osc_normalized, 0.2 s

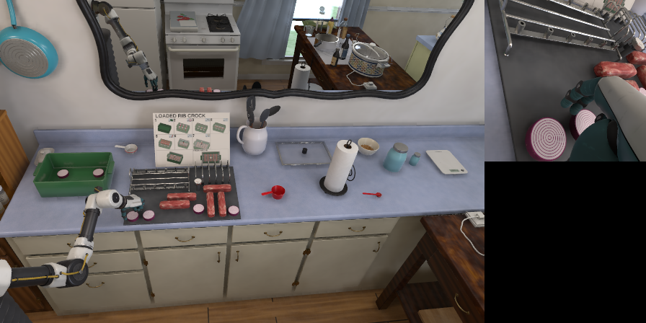R 529 -503 49, 0 0 -100, 75 -66 0, 73, tips 15 3 125, 23 91 125, 6 90 126, -10 41 66, -21 39 59. Base. Camera -525 -816 1312, 74 -13 -66, -11 -99 7

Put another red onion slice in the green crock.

[0.013, 0.020, -0.082, -0.012, -0.004, 0.000, -0.04, 0.000, 0.038, 0.000, 0.000, -0.041, 0.003, 0.000, -0.047, 0.000, 0.000, 0.000, 0.000, 0.000, 0.000, 0.000, 0.000, 0.000, 0.000]
